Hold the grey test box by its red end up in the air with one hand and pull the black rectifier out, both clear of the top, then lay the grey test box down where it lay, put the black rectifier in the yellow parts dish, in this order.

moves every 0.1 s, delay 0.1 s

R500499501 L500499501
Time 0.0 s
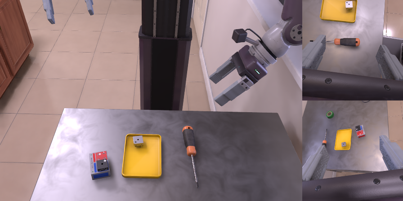C542 R451572415524559423403517483094e446471469 L545610386435576497506510599094e578501412

R501505497
R503514491500499501500
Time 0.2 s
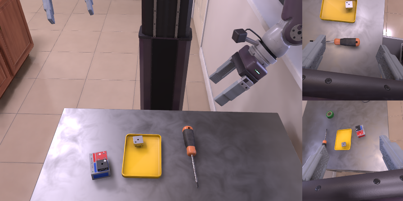C542 R451572415524559423403517483094e446471470 L545610386435576497506510599094e578501412

R506525483501499503500
R507533477502499504500e500528471 Le500500499
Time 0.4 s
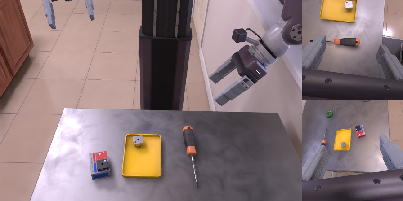C542 R451576412524559423403516482094e445473467 L545610386435576497506510599094e578501412

R509539474502499504500e504534469 Le500500498
R509541473502499504488
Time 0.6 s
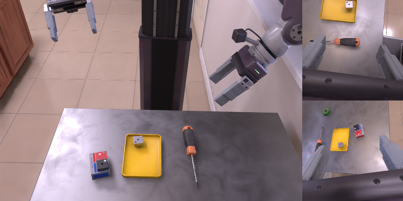C542 R453584407523561424403514481094e445479460 L544610386435576496506510599094e578501412

R509541472502499504500
R509541472501499504500
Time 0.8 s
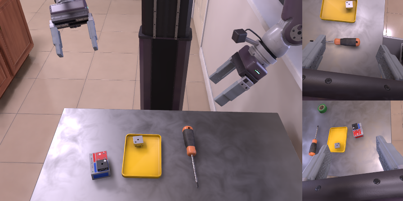C542 R455593400522563425403511480082e445486453 L545610386435576496506510599094e578501412

R509542472501499504500
R509542472502499504500
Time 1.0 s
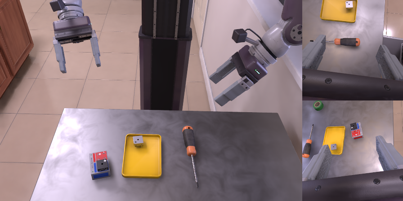C542 R456599395522563426403510480082e447494447 L545610386435576496506510599094e578501412

R509542472502499504500
R509542472502499505500
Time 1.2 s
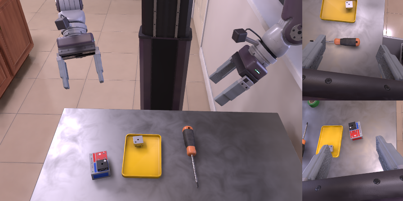C542 R458608389521565427403508479082e450503443 L545610386435576496506510599094e578501412

R509541472502499505500
R508538473501499504500
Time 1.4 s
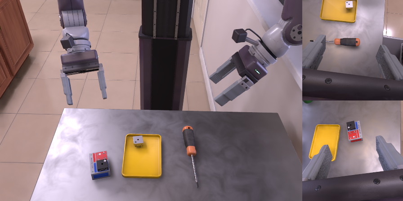C542 R461619381519567428403504477082e453512439 L545610386435576496506510599094e578501412

R507534477501499503500
R506528481501499503500e509530492 Le500501498
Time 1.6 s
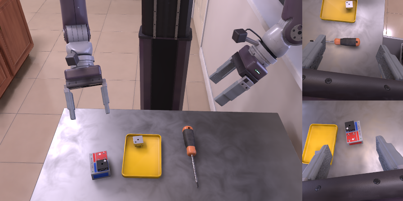C542 R463627375519568429403502476082e455520436 L545610386435576496506510599094e578501412

R504517489
R501506496
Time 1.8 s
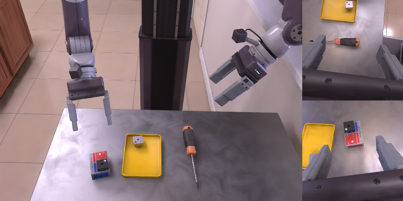C542 R464633371518569430403501476082e457526433 L545610386435576497506510599094e578501412

hold
hold
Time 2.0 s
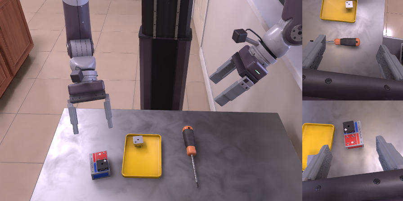C542 R464634371518569430403500476082e457528433 L545610386435576497506510599094e578501412

hold
hold
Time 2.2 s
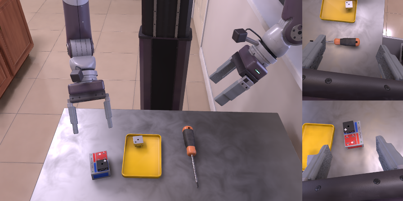C542 R464634371518569430403500476082e457528433 L545610386435576497506510599094e578501412

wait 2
R500498501
hold
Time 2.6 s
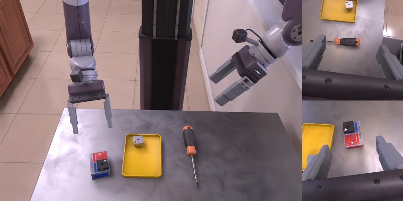C542 R464634371518569430403500476082e457528433 L545610386435576497506510599094e578501412

hold
R500501501
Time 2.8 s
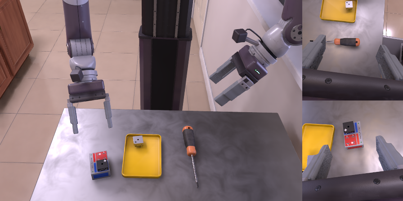C542 R464634371518569430403500476082e457528433 L545610386435576497506510599094e578501412

R501507498
R502514495
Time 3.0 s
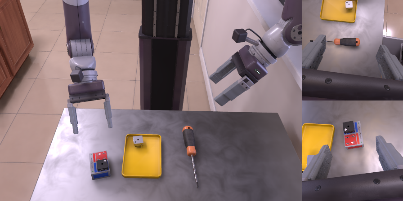C542 R464634371518569430403500476082e457528433 L545610386435576497506510599094e578501412

R503523491
R503528489500501500500
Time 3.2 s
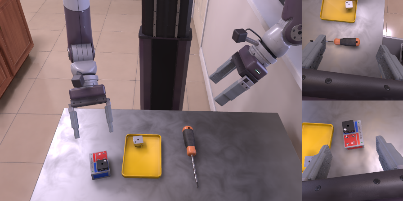C542 R465638369518569430403500476082e458532432 L545610386435576497506510599094e578501412

R504531488
R504529489
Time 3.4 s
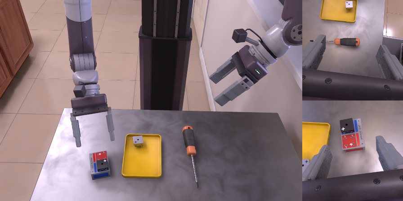C542 R465643367518569430403500476082e458538431 L545610386435576496506510599094e578501412

R503522492
R501514495
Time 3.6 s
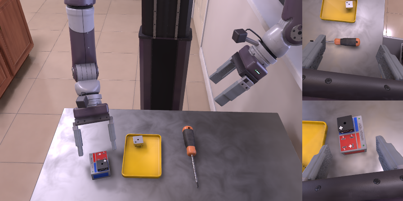C542 R466651364518569430403501476082e459545430 L545610386435576497506510599094e578501412

R500506498
R500502500
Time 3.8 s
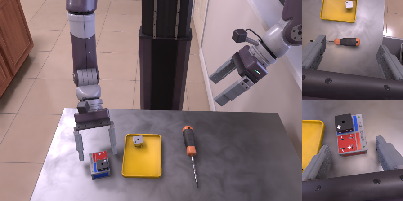C542 R467653363517569430403501476082e460549429 L545610386435576497506510599094e578501412

hold
hold
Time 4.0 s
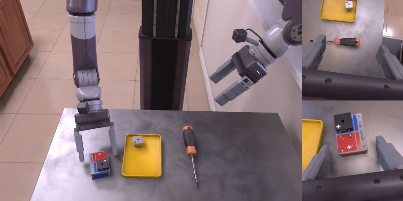C542 R467654363517569430403500477082e460550429 L545610386435576497506510599094e578501412

R500499501500500500460
R500499501500500500460
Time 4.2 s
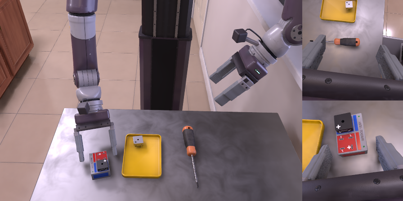C542 R467654362517569430403500477077e460550429 L545610386435576497506510599094e578501412

R500499501500500500460
R500499501499500500490
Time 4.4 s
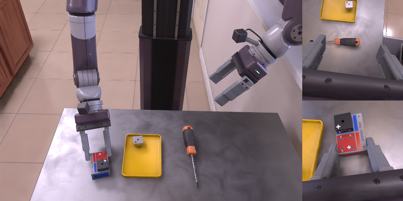C542 R467654362517569430403500477050e460550429 L545610386435576497506510599094e578501412

R500499501500500500490
R500499501500500500490
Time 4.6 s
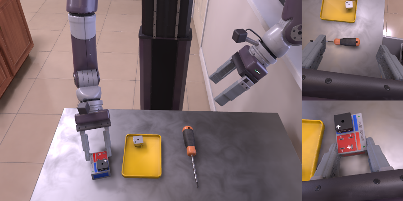C542 R467654362517569429403500477049e460550429 L545610386435576497506510599094e578501412

hold
hold
hold
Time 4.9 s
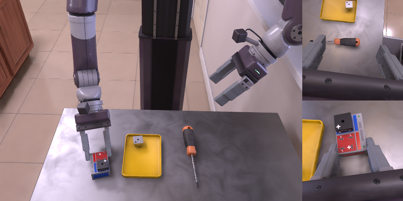C542 R467654362517569430403500477049e460550429 L545610386435576497506510599094e578501412

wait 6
R500493502500498500500
R501486502500496500500
R502484500499491500500
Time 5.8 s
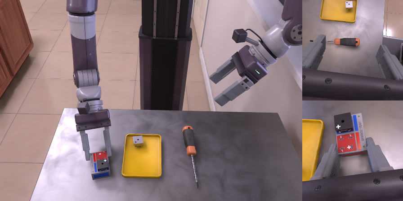C542 R467653363518569430403500476049e460549429 L545610386435576497506510599094e578501412

R503486501499486500500 L498499501
R503486502500483500500 L492499499
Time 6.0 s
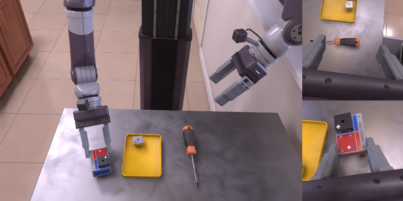C542 R467650363521569431404500470049e458546429 L545610386435576497506510599094e578501412

R503485503500481499500 L483499496501501501500
R504485503500480499500 L475499494
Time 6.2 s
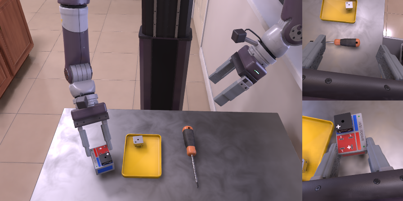C542 R468647363529569434409499459049e456543428 L543610386435576497506510599094e577501412

R504485504500480499500 L470499492501501501500
R505485504500480500500 L465499491502501501500
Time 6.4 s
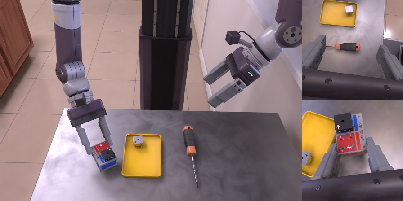C542 R469645363536569437414500450049e453541427 L540610385434575498507509599094e574501411

R507485505500480500500 L462499490502501502460
R508486506500479499500 L460498489502500502500
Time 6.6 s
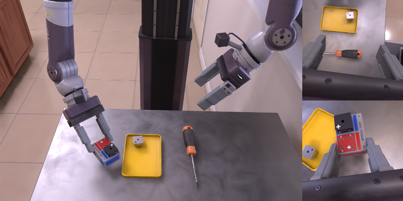C542 R470641364547569445424500435049e450539425 L531610382434575500508507599094e569502410

R508486506500479499500 L460498489502500502500
R509487507500480499500 L460498490502501502500
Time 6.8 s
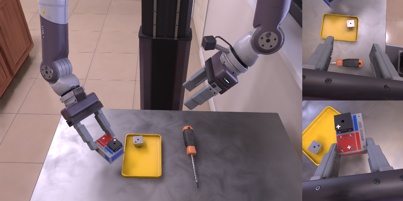C542 R471639365554569452434500425049e448537424 L523610380433574501508506600053e563504409

R510488508500480500500 L461498489501501503500
R511488508500480500500 L461499489501501503500
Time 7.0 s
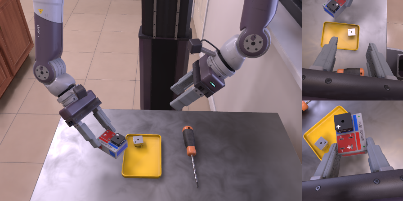C542 R473636366561569460446500416049e447536422 L515610378432574503509504600054e558506408

R512489508500480499500 L462501490502501502500
R513490509500480499500 L464505492502501502500
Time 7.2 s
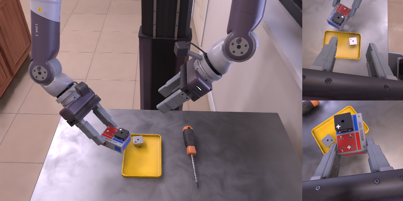C542 R475634368565569469458500409049e447535421 L507610375431572505510503599054e553508407

R512491509500481499500 L469509494
R510493507500484500500 L478512497500500502500
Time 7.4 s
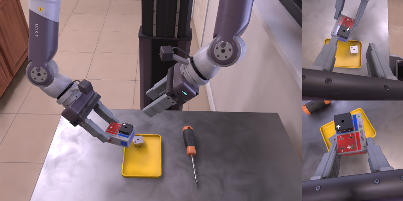C542 R478632370569569479471500404049e448536420 L499611373431572507511501599054e548512407

R507494506500488500500 L487513499500500502500
R505496504 L494509501
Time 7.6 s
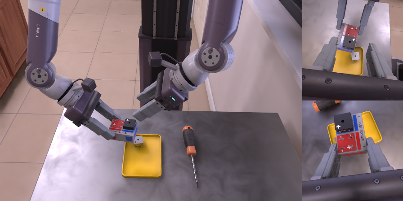C542 R479631371571569488483500401049e449536419 L493614372430571508511500599054e545516407

R503497502500498500500
hold
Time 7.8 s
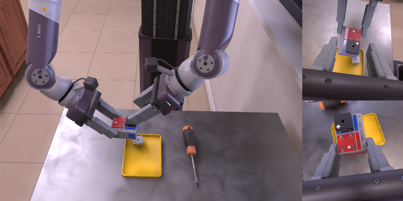C542 R480630372572569492488500401049e449536418 L492616372429570508512500599054e544519406

hold
R500499501
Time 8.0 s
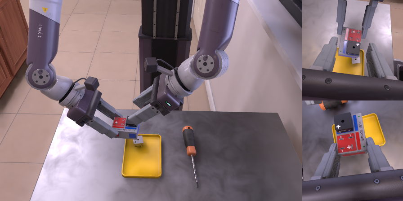C542 R481630372572569492489500401049e449536418 L492616372429570508511500599054e544519406

hold
hold
L502498502
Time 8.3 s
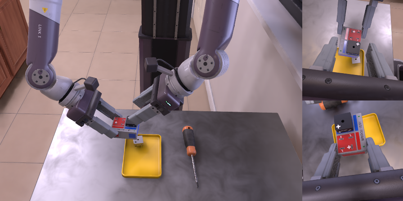C542 R480630372572569492489500401049e449536418 L492616372429570508511500599054e544519406

hold
hold
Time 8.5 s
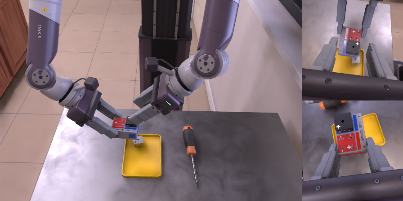C542 R480630372572569492489500401049e449536418 L492616372429570508511500599054e544518406

hold
L497504503
L494510504
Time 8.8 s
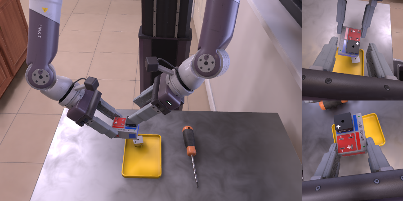C542 R480630372572569492489500401049e449536418 L492616372429570508511500599054e544518406

L491515505501501500500
L491516505
